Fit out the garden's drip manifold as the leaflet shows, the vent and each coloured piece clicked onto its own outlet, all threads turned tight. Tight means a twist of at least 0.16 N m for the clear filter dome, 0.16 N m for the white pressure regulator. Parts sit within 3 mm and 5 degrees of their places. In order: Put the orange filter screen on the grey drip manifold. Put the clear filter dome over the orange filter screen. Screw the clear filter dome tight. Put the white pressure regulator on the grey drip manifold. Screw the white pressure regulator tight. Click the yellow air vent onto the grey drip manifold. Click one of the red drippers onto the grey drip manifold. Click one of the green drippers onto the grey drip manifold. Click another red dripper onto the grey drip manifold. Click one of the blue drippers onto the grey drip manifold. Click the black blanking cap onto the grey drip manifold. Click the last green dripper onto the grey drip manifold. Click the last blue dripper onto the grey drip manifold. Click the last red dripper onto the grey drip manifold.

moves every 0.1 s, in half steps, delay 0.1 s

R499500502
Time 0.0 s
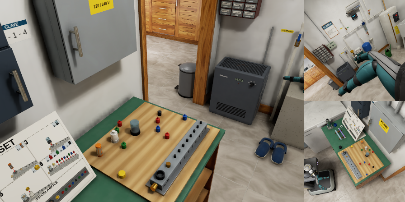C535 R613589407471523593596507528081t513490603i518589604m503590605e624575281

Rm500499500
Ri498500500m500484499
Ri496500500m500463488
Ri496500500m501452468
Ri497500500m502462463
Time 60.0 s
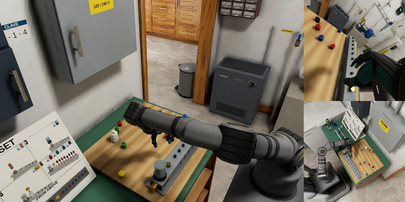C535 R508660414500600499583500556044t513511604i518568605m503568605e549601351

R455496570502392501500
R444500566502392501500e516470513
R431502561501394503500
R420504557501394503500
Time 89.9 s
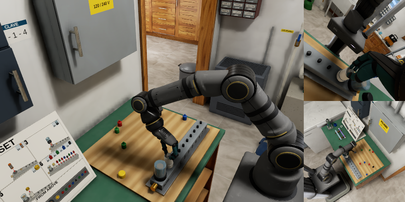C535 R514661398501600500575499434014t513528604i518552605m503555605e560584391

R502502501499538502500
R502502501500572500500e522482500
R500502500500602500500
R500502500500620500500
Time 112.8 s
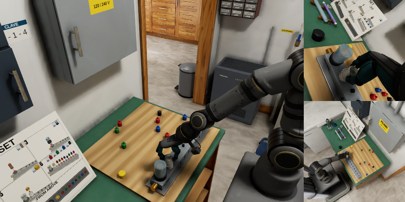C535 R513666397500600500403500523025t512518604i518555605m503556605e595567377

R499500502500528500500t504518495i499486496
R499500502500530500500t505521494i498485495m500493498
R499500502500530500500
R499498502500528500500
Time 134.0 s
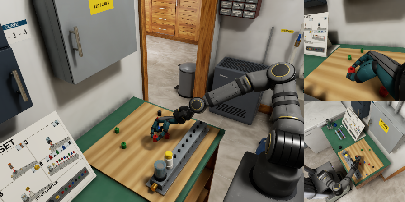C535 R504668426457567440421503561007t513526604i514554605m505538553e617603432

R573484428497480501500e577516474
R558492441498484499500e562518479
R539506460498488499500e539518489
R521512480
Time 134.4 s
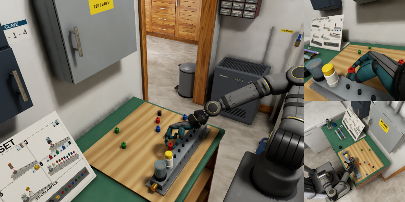C535 R518665412464567435414503551007t513526604i514554605m505538553e631604427

R507508492
R501504498
hold
hold
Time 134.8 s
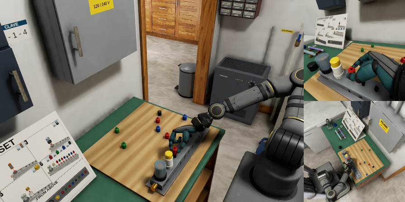C535 R521667409466567434413503549007t513526604i514554605m505538553e633606427

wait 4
R499500502
hold
hold
R500506500
R503514499
R503516499
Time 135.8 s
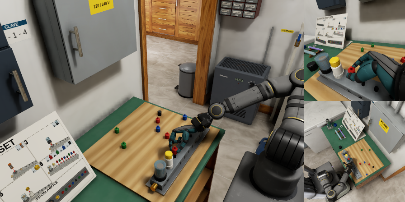C535 R521667409466567434413504549007t513526604i514554605m505538553e633606427

R500516500
R500514500
R500514500
hold
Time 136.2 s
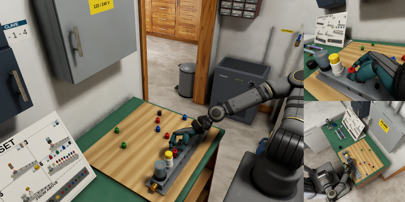C535 R521670409466567434413503549007t514526605i514554605m505538553e632607428

hold
hold
R499506502t502516494i502485495
R499512502t503527488i504475489m500500501
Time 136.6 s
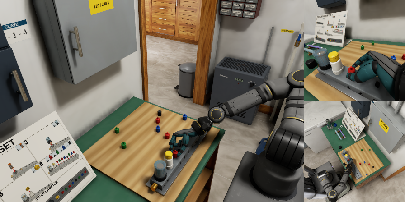C535 R522672409466567434413504549007t514526604i513554605m505538553e632608428

R499516502t504534482i506468483
R499516502t504533483
R499520502m500500499
R497520501t501532483
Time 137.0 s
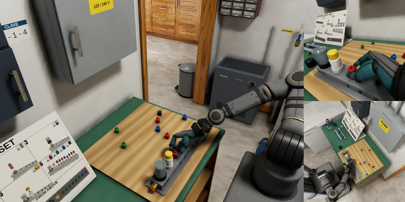C535 R522674409465567434413503549005t517528604i513553605m505538554e632609429

R498518499
R498514499
R498504499
R498496499
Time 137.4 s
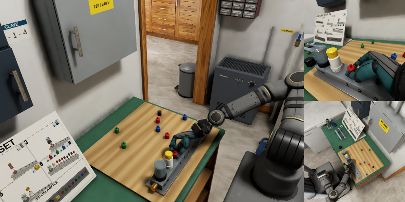C535 R522675409465566434413503549005t519528604i513553605m505538553e631610430

R498488499
R497484501
R499486502
hold
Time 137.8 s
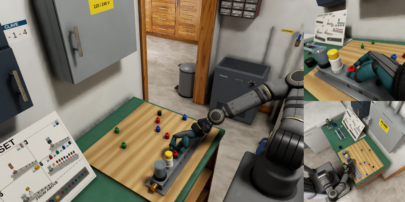C535 R522674409466567434413504549005t515528604i513553605m506538552e632608429

Rt504532483i507468482
hold
hold
R499492504t502518493i503482493
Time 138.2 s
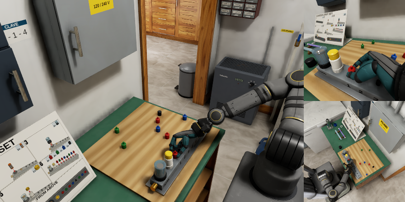C535 R522673409466567434413504549005t515528604i513553605m505538552e632608429

Rt499500500i500500501
Rt500499500i500501500
Rt500499500i500502500
Rt501499499i500502499
Rt501499499i500502499
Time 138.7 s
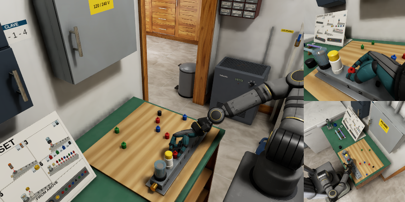C535 R521672409466567434413503549010t514524605i513555605m505538552e632608429

Rt500492500i500507500m500499504
Rt499492500i500505500m500500505
Rm500500506
R500496500t499498500m500500505
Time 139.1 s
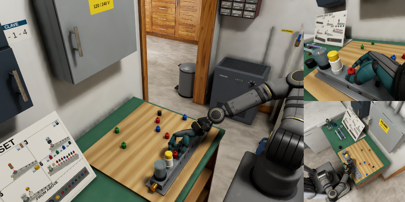C535 R521672409466567434413503549017t514519604i513561605m505537555e632608429

R497480501m500500505
R491462505t499501500
R476444516m500500502
R456446530503502499500
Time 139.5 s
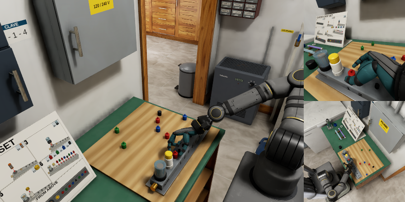C535 R521669410466567434413504549020t513517604i513561605m506537561e632606428

R433468545
R416496555503504499500
R411518562
R409526563503504499500
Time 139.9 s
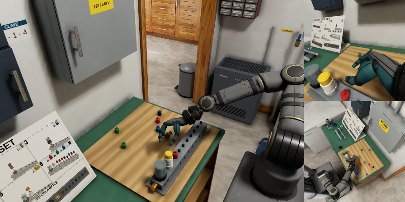C535 R510663417466568435413504550020t513517604i513561605m506537562e623604431

R409530561503504499500
R409530561504506500500
R411530562504506500500
R413530563504506500500e418544513
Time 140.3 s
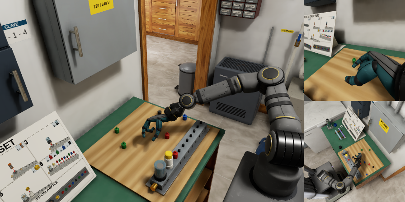C535 R493668428465569436414504551020t513517604i513561605m506537562e606610437

R420528557e422548508
R429524549503504499500e430546503
R447518537503504499500
R464514527503504499500
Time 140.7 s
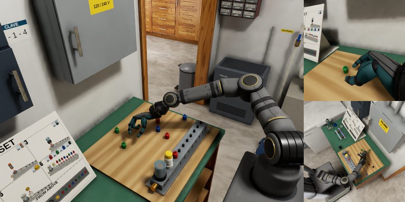C535 R478672439464570438415504553020t513517604i513561605m506537562e591618439

R482508514
hold
hold
R500500500
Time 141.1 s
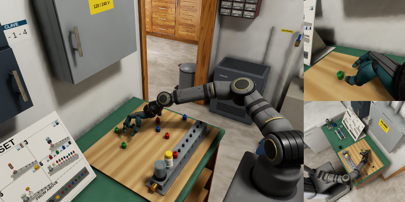C535 R473674442464571439416504554020t513517604i513561605m506537562e586621439

hold
R499498497
R495492490
R488494480
R482512469
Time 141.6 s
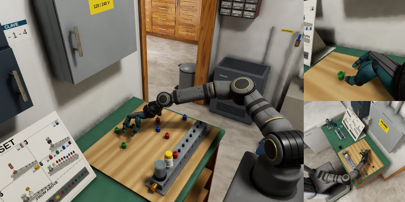C535 R473674441463571439416504555020t513517604i513561605m506537562e586621438

R478532463
R481538467
R485534477
R491528484
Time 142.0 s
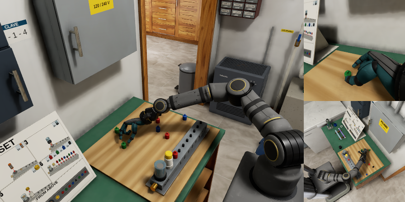C535 R469679435464571439416504555020t513517604i513561605m506537562e582621437

R494522489
R497514492
hold
hold
